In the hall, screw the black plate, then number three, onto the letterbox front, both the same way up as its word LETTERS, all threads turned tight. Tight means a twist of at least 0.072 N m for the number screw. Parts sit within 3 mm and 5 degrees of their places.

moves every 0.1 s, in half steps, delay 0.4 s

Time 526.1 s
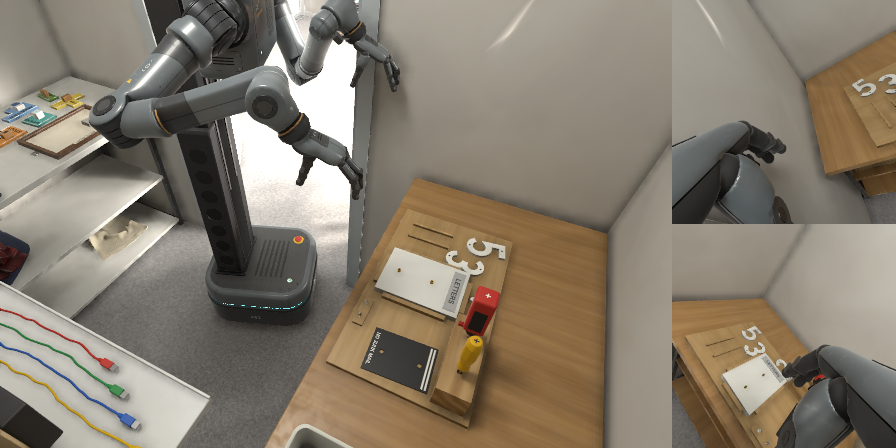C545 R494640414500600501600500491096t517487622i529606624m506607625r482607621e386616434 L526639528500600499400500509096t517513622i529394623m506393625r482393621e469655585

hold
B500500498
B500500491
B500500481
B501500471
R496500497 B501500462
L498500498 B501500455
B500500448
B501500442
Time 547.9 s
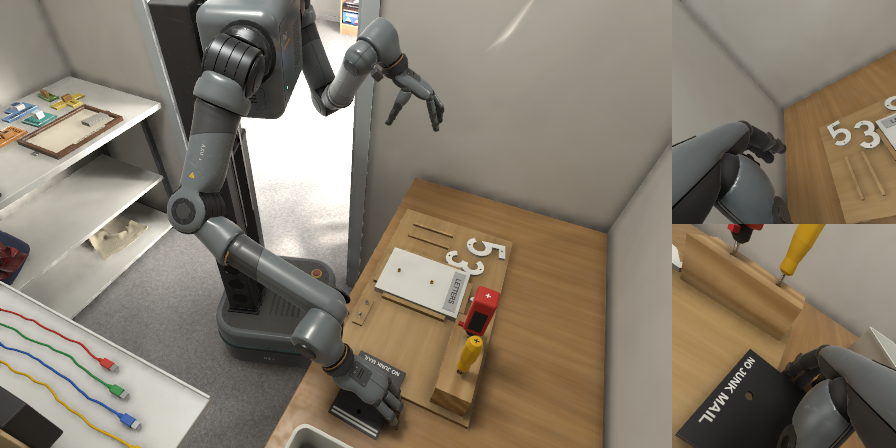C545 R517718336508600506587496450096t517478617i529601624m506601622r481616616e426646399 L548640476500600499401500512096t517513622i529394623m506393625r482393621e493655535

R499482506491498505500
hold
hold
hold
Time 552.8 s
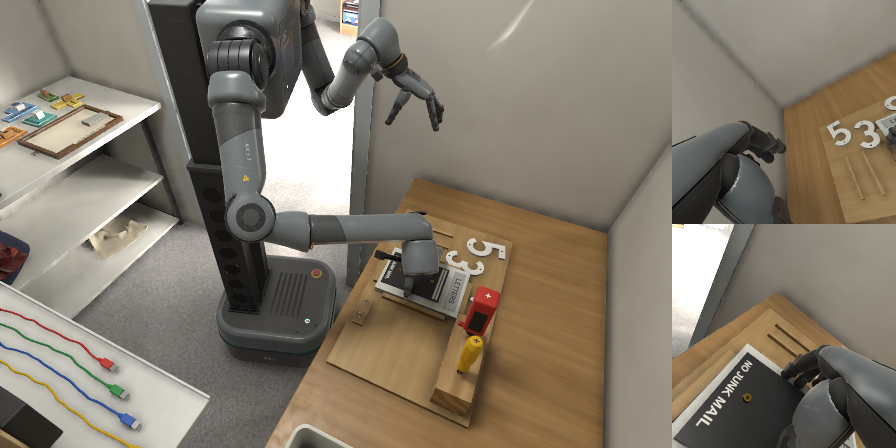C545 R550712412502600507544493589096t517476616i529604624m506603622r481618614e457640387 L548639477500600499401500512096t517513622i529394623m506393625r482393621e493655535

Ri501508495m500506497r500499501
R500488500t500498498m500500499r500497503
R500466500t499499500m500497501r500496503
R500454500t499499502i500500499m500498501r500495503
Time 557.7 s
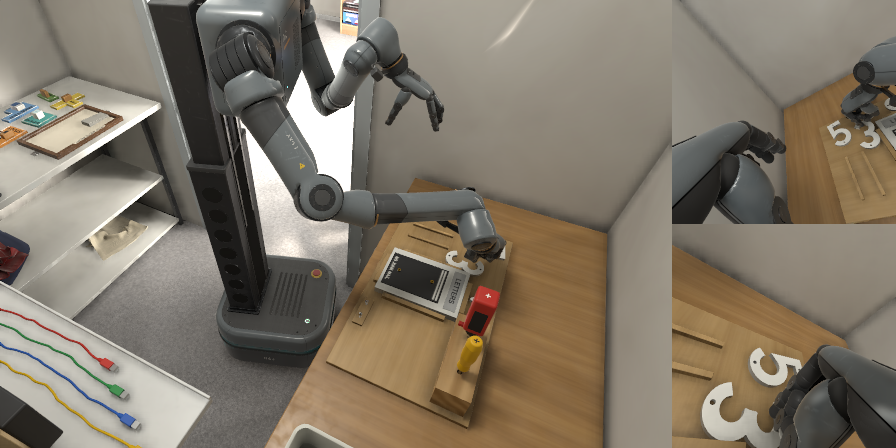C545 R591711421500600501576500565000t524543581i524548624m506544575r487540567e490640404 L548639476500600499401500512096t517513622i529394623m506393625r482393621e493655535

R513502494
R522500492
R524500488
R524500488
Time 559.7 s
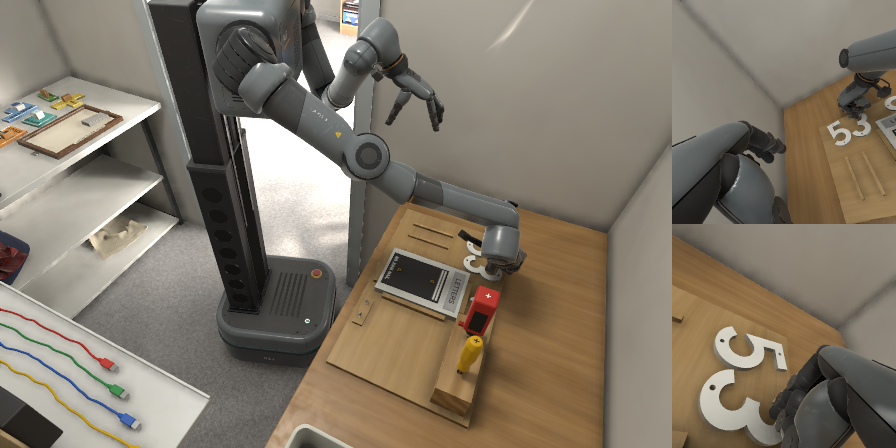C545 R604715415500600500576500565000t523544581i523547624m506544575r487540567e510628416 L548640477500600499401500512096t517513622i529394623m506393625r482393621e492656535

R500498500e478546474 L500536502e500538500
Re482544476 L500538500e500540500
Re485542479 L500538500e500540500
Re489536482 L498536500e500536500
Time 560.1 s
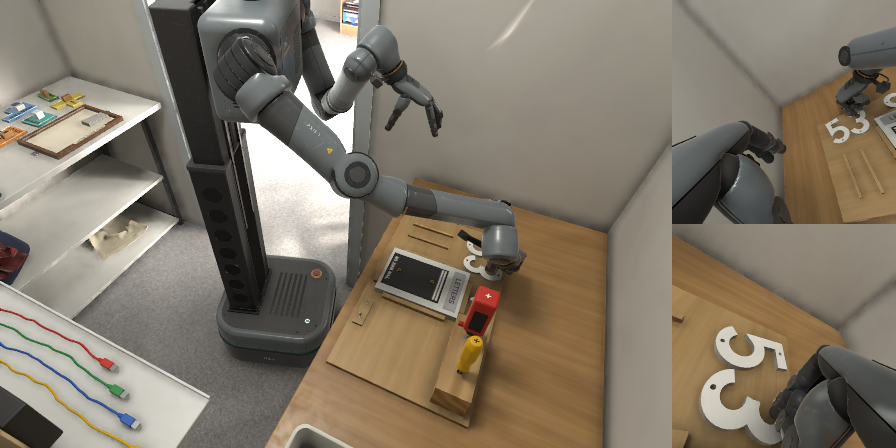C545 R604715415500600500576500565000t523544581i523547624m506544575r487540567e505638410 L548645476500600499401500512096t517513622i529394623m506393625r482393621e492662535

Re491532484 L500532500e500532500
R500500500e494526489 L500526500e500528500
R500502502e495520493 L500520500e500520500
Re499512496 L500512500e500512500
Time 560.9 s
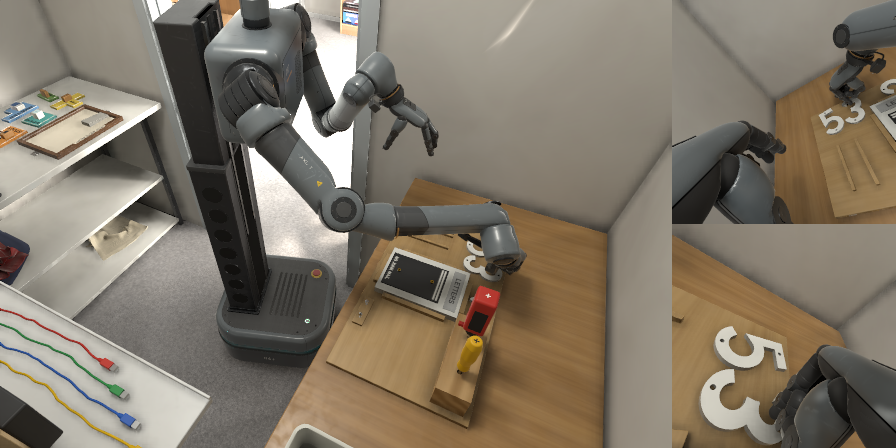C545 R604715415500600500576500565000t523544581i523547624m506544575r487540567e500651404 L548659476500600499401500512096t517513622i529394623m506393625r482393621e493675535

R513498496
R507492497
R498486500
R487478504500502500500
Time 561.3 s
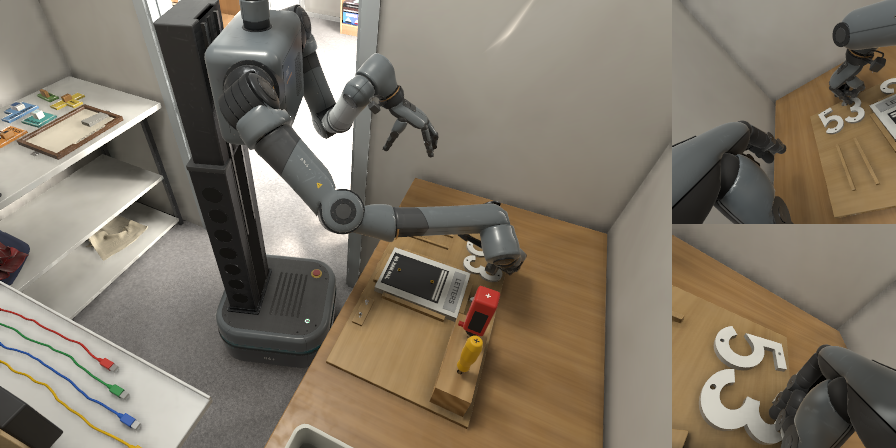C545 R604715414500600500576500565000t523544581i523547624m506544575r487540567e502650404 L548659476500600499401500512096t517513622i529394623m506393625r482393621e493675535

R476472508
R467476513 L498500502
R467484513
R478494508500500500500
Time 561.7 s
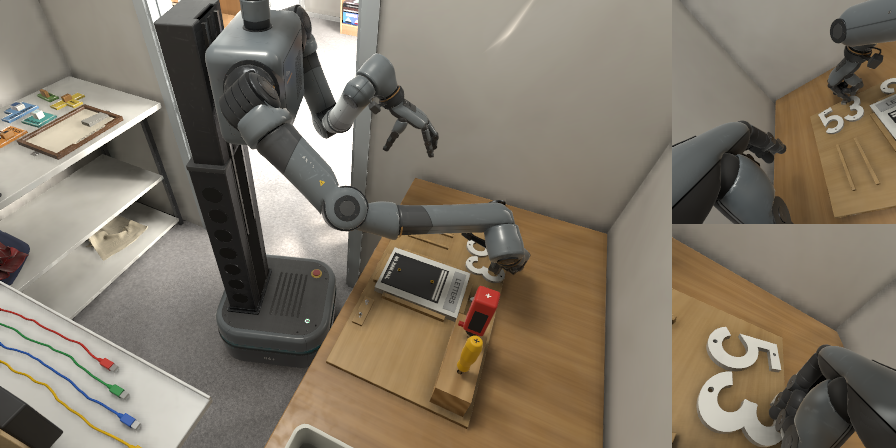C545 R605712414500600500576500565000t523544581i523547624m506544575r487540567e501650403 L548659476500600499401500512096t517513622i529394623m506393625r482393621e493675535

hold
hold
hold
hold
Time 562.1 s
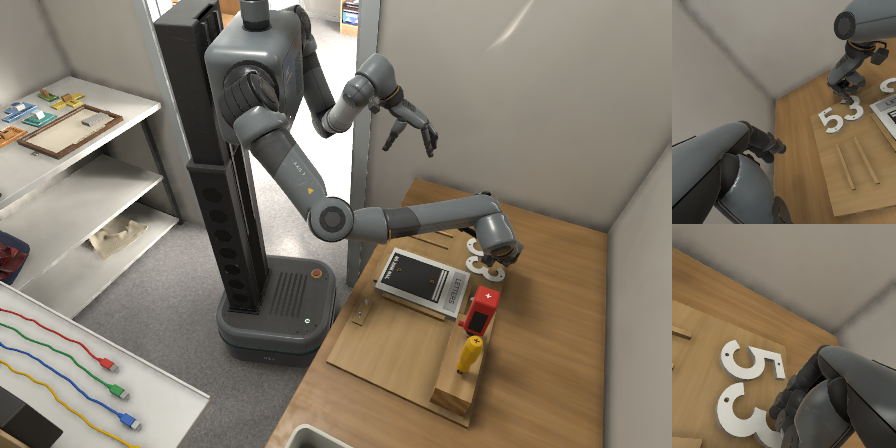C545 R599708417500600500576500565000t523544581i523547624m506544575r487540567e493653398 L547659477500600499401500512096t517513622i529394623m506393625r482393621e492675535

hold
Rt500500502i500502501
Rt499498516i501517504
Rt496481537i503537504
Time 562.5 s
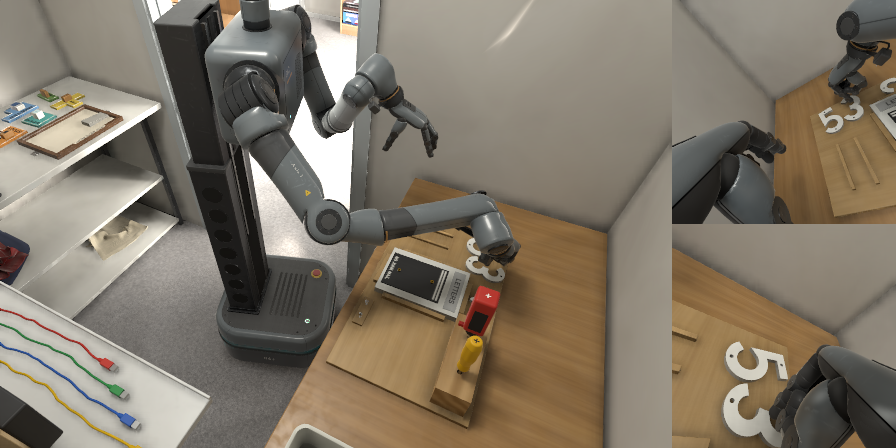C545 R598708417500600500576500564000t523544581i523547624m506544575r487540567e493653398 L548659477500600499401500512096t517513622i529394623m506393625r482393621e492675535

Rt494453540i504547501
Rt495449525i504543496
Rt498461506i503528495
Rt499482497
hold
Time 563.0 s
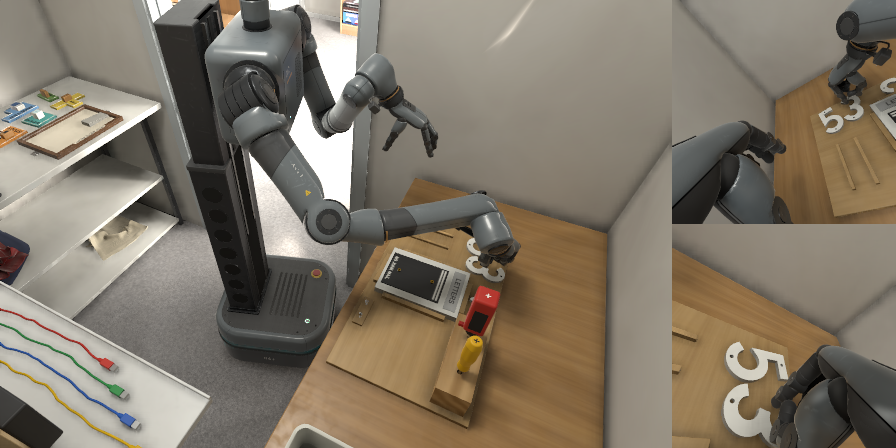C545 R598708417500600500576500564017t520528617i526578629m506544575r487540567e493653398 L548659477500600499401500512096t517513622i529394623m506393625r482393621e492675535

hold
R498500502500496500500t500507501i500493501
R496500501500492500500t500514501i499488501
Rt500516498i499489501
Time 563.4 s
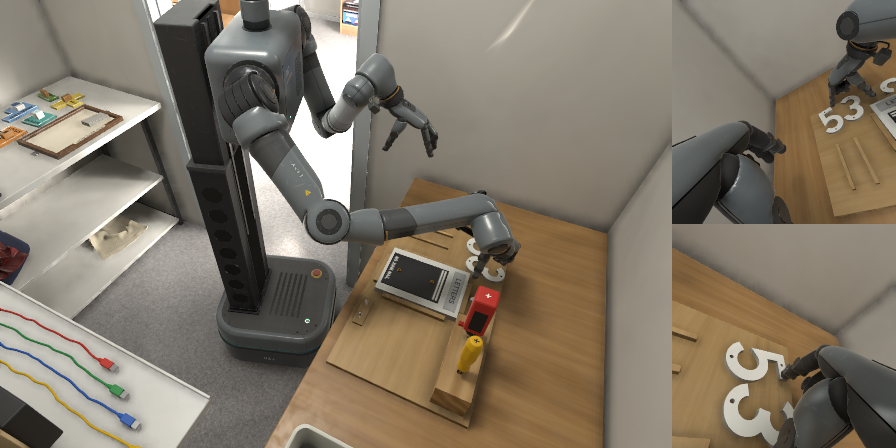C545 R598708417500600500576500564069t517489622i529605624m506544575r487540567e493653398 L548659477500600499401500512096t517513622i529394623m506393625r482393621e492675535

Rt500513493i499489496
Rt500513486i499488490
Rt500511487i499488486 L500500500
Rt500510491i499490488
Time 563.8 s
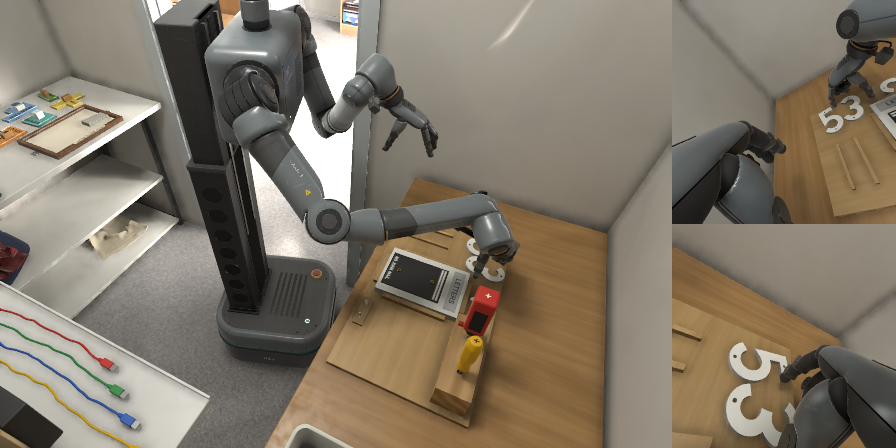C545 R598708417500600500574500567051t517501623i528594625m506544575r487540567e494653398 L548659477500600499401500512096t517513622i529394623m506393625r482393621e492675535

Rt500503496i499491493
Rt500503499i500497498
Rt500503500i500497500
Rt500503500i500498499
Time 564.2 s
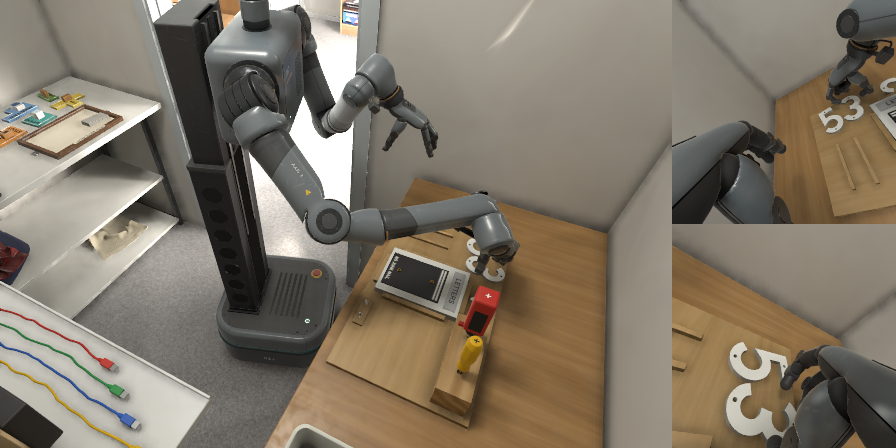C545 R598708417500600500574500567028t517516609i527578612m506544575r487540567e494653398 L548660477500600499401500512096t517513622i529394623m506393625r482393621e492675535

Rt500501500i500498500
R500502500t500501499i500497499
R500514500t500505499i499494498m500500497r500500498
R500528500t499500500i500501500m500501500r500501500
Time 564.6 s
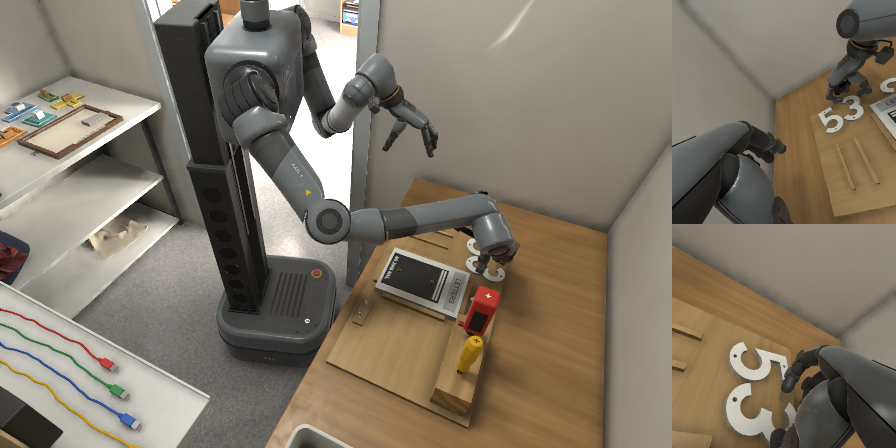C545 R598708417500600500574500567023t517519608i526574609m506544575r487540567e494653398 L548659477500600499401500512096t517513622i529394623m506393625r482393621e492675535

R498538500t500499501i500502501m500500501
R498538500r500500501
R500532500t500499500
R500522502
R500510500
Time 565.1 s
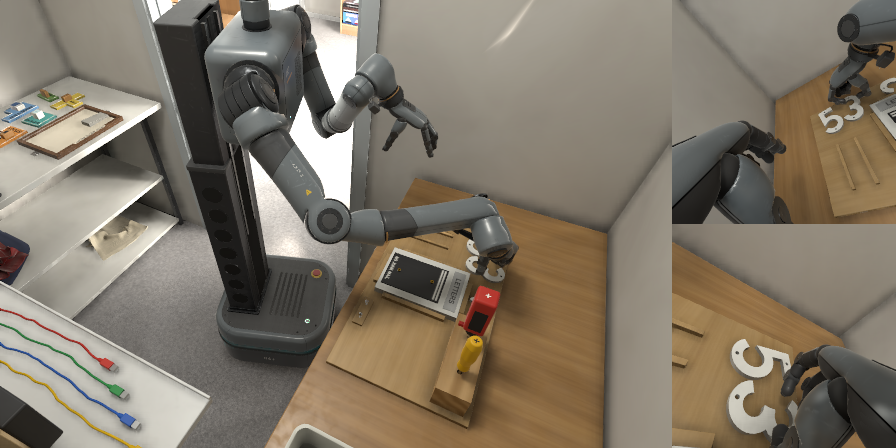C545 R598712417500600500574500567019t517522607i526570608m506544574r487540566e494654400 L548659477500600499401500512096t517513622i529394623m506393625r482393621e492675535

hold
R500500500
hold
Rt500503500i500497500
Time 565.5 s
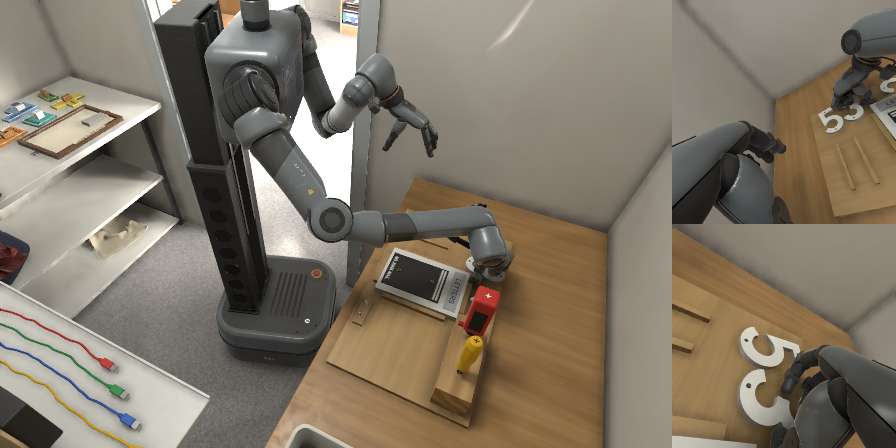C545 R598718417500600500574500567021t517521608i526572609m506544575r487540567e495655402 L548659477500600499401500512096t517513622i529394623m506393625r482393621e492675535

Rt500505500i499495500
hold
Ri499495500
Rt500502500i499495500
Ri499495500
Rt500499500i500499499
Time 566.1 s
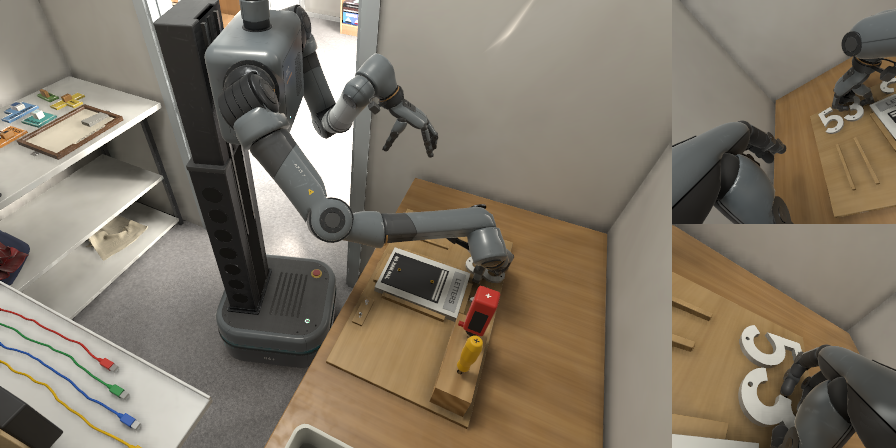C545 R598719417500600500574500567016t517524608i526568609m506544575r487540567e495655402 L548660477500600499401500512096t517513622i529394623m506393625r482393621e492675535

Rt501502499i500497498m500500498r500500499
Rt501505498i500495497m500500497r500500497
Rt501504498i500497498
R500496500m500500497r500500497
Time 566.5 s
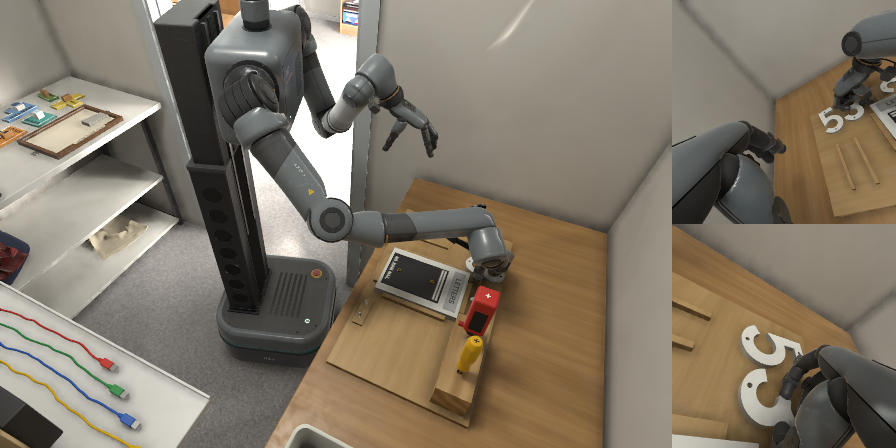C545 R598718417500600500574500567012t517525608i525564610m506544575r487540567e495655402 L548659477500600499401500512096t517513622i529394623m506393625r482393621e492675535

R500478500i500496498m500500497r500500497
R498460500m500500497r500500497
R484450497498498500500t500502499m500500497r500500497
R467452494500496500500m500500497r500500497
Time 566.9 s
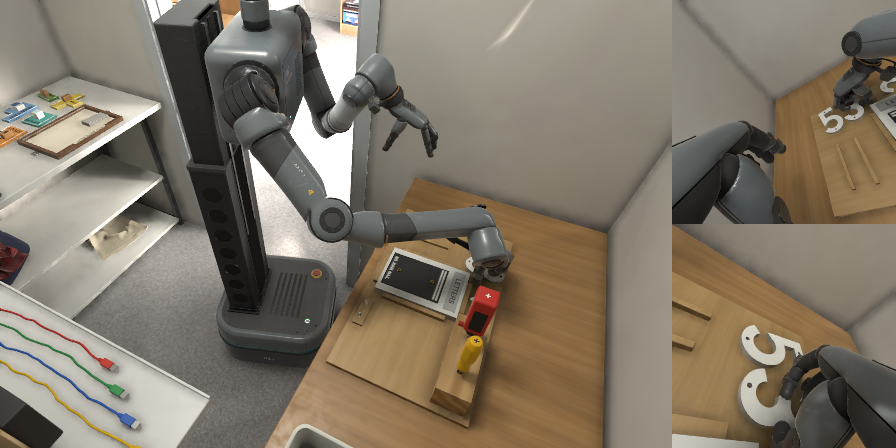C545 R598718417500600500574500567012t517526607i526565609m506544572r487540564e495655402 L548660477500600499401500512096t517513622i529394623m506393625r482393621e492675535

R439470487500494500500t500503499i499494498m500500497
R418490482500492500500t501504498m500500497r500501498
R406502479500490502500m500500497r500501498
R406504479502490500500t501506497i499492497
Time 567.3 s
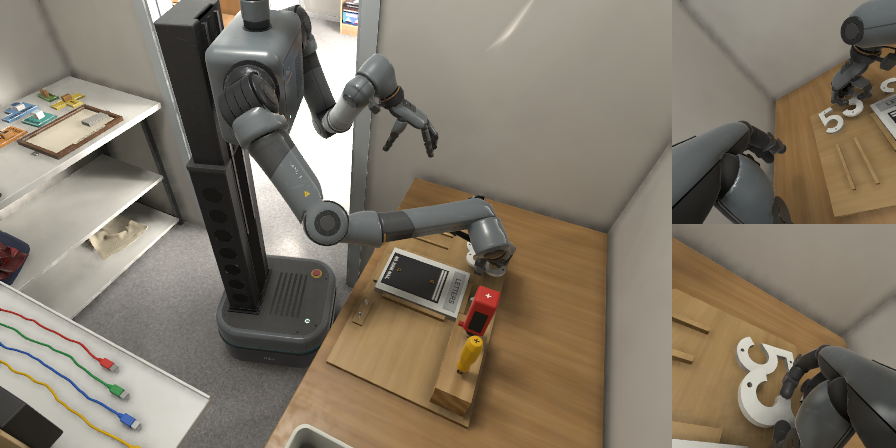C545 R594709416500600500573500568012t517526608i526565609m506544568r487540560e490655397 L548660477500600499401500512096t517513622i529394623m506393625r482393621e492675535

R406506481502490500500m500501498r500501499
R404506481502488502500
R406504481500488502500
R412504481500490502500
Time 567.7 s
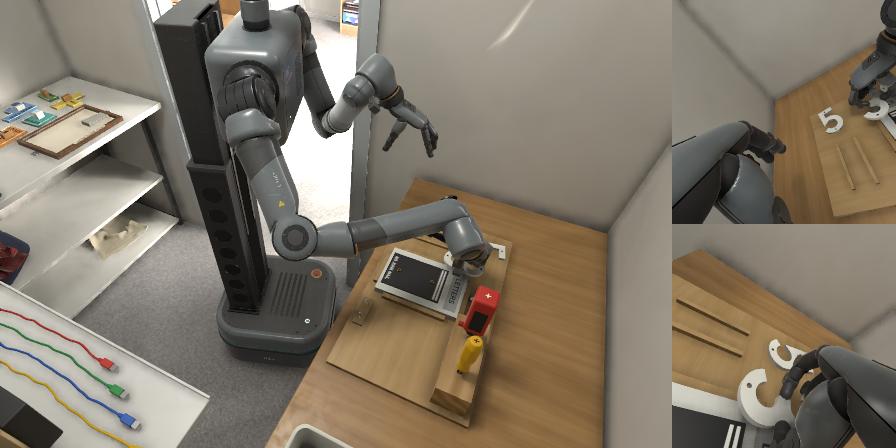C545 R576708412501600500569500573012t517526608i526565609m506544564r487541557e472657388 L548660476500600499401500512096t517513622i529394623m506393625r482393621e492675535

R431504486502492502500
R453502490e460484487
R477502494500498500500
R492502499
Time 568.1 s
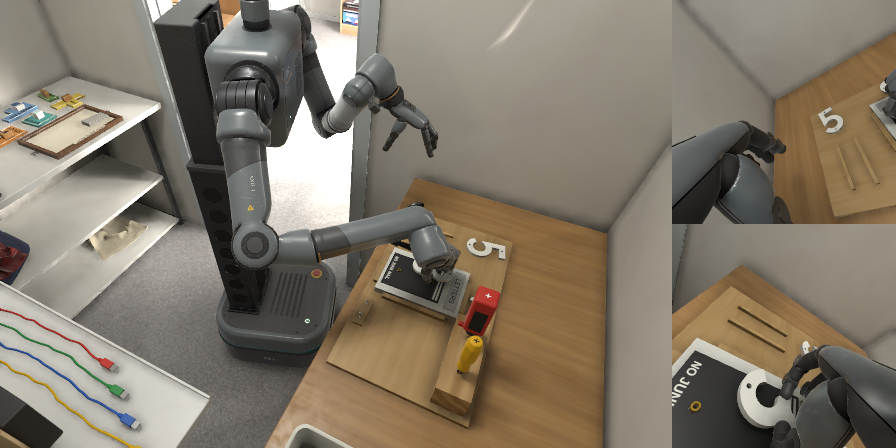C545 R558709409501600500563500577012t517526608i526565609m506545563r487542557e459656383 L548660477500600499401500512096t517513622i529394623m506393625r482393621e492675535

hold
hold
R502510500504502503500
R502522502506504501500
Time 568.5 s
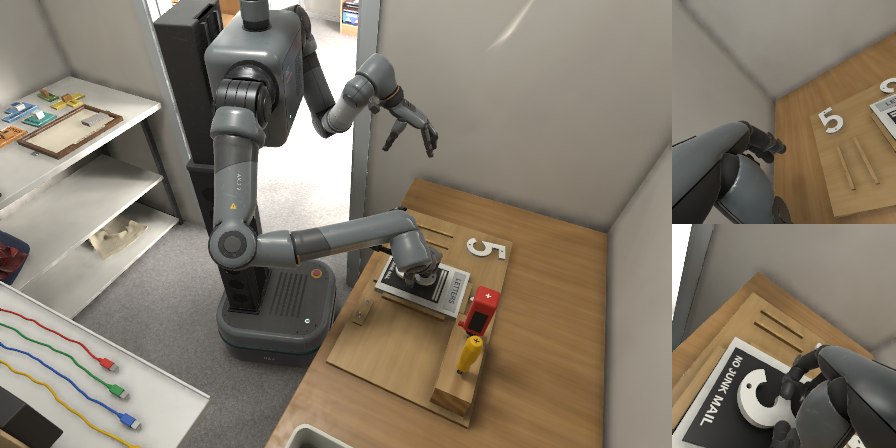C545 R549709407500600500561500579012t517526608i526565609m506545563r487542557e449653381 L548659477500600499401500512096t517513622i529394623m506393625r482393621e492675535

R502522502
R500514502502502500500
R500506500
hold
hold
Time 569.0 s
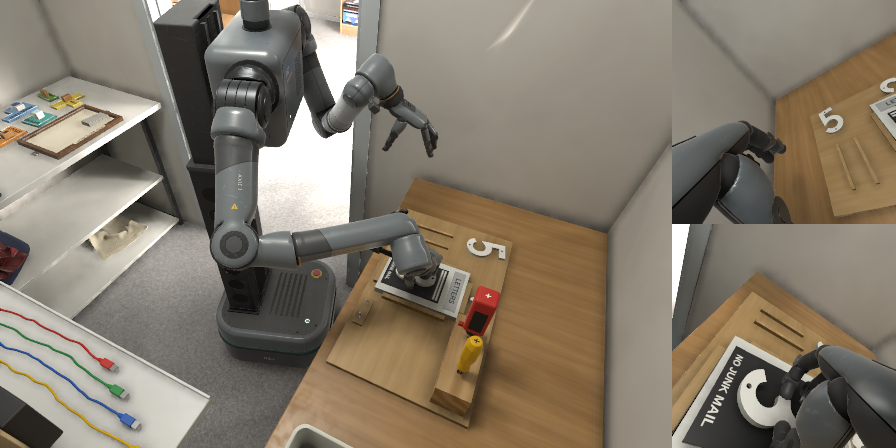C545 R549712407500600503562498578012t517526608i526565609m506545563r487542557e449654382 L548660477500600499401500512096t517513622i529394623m506393625r482393621e492675535

R500504500t501505498i499494497r500501500
Rt500502499i500498499r500501500
Rt500499500i500501500r500499500
Rt500498500i500501500r500499500
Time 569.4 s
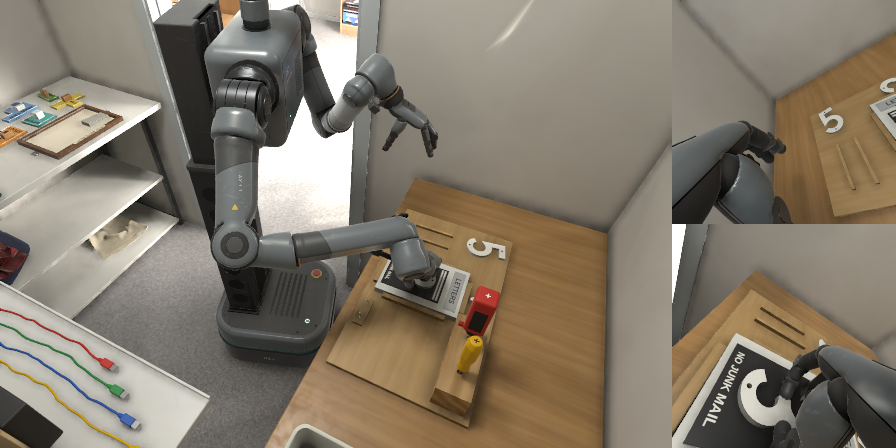C545 R550713407500600503563498578012t517527607i526565609m506545563r487542557e449655382 L548659477500600499401500512096t517513622i529394623m506393625r482393621e492675535

Rt500497500i500502500
Rt500497500i500503500
Rt500497500
Ri500502500
R500496500
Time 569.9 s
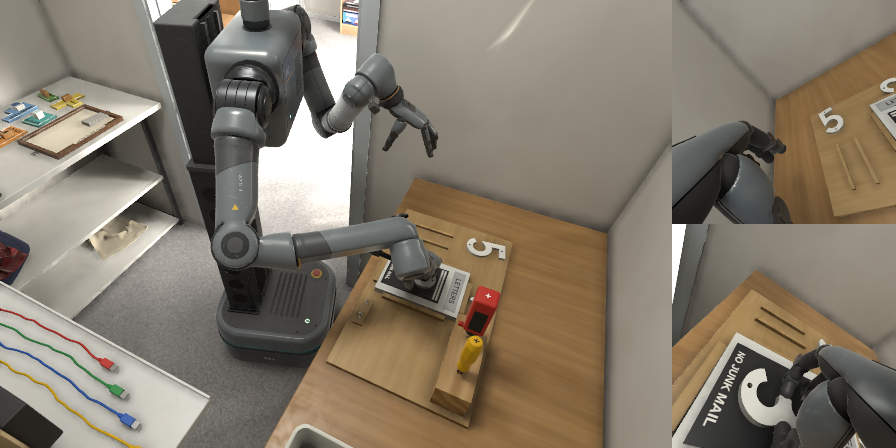C545 R549713407500600503563498578014t516525607i526566609m506545563r487542557e449655382 L548660477500600499401500512096t517513622i529394623m506393625r482393621e492675535

R498478500
R496460499500504500500t501501500i500501500m500499504r500499503
R487464494500518500500m500498507r500499505
R476478488500530498500m500498507r500498506
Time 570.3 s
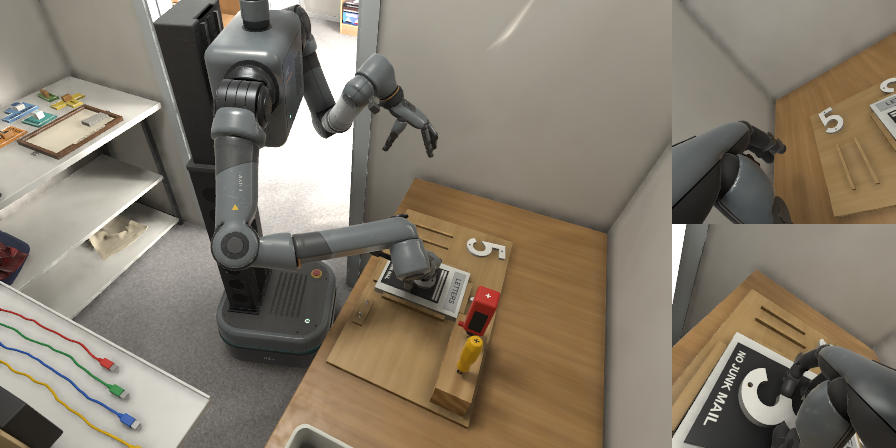C545 R549713407500600503563498578018t516522607i526569609m506545563r487542557e449655382 L548659477500600499401500512096t517513622i529394623m506393625r482393621e492675535

R470490485500536498500m500500506r500499506
R470498485500538498500i500499500m500501505r500500505
R472502485500538498500
R472502485500538500500
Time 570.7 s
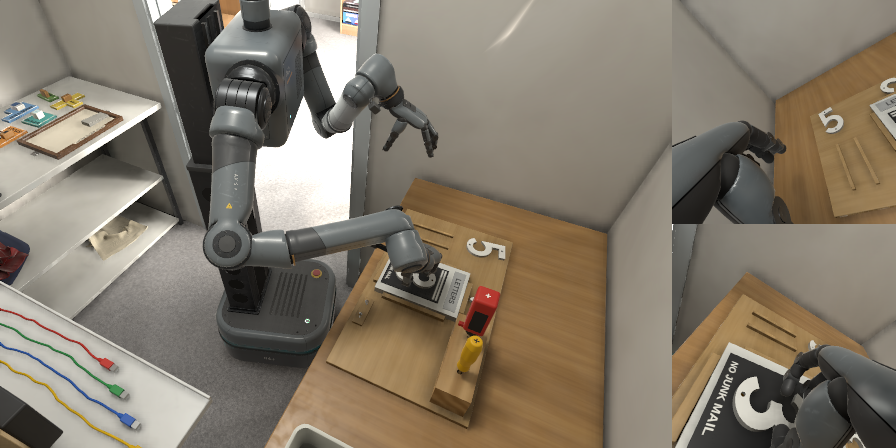C545 R547707406500600503572497569017t517523607i526570609m506543569r487540561e443652381 L548660477500600499401500512096t517513622i529394623m506393625r482393621e492675535

R470502485498538500500m500500501
R472500485498538498500
R470502487500538498500
R472502485500538500500
